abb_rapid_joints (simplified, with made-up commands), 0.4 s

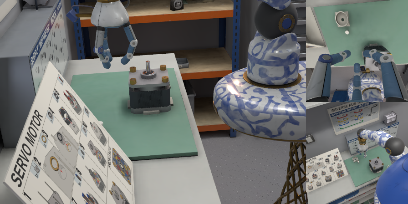R joints -15 17 -4 99 2 63 134, 496 89 187, 1 1 -100, -56 -83 -2, 36, tips 0 -26 147, 22 13 147, -23 13 146. Torso joints 537. Base. Camera 451 1180 583, -4 -90 -43, -100 7 -5
MoveAbsJ [-14.6,17.4,-4.2,98.6,2.1,63.4,133.7], v10, fine, tool0;
g_MoveTo 36.3;
Set_thumb [0.0,-26.5,146.6];
Set_index [22.5,13.0,146.5];
Set_middle [-22.5,13.0,146.1];
Set_torso [536.8];
Set_base [0.0,0.0,0.0];

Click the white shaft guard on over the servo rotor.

MoveAbsJ [-17.0,29.8,-2.8,91.1,2.1,59.1,133.8], v300, fine, tool0;
g_MoveTo 36.5;
Set_thumb [0.0,-26.4,146.5];
Set_index [23.1,12.9,146.8];
Set_middle [-22.7,13.0,146.1];
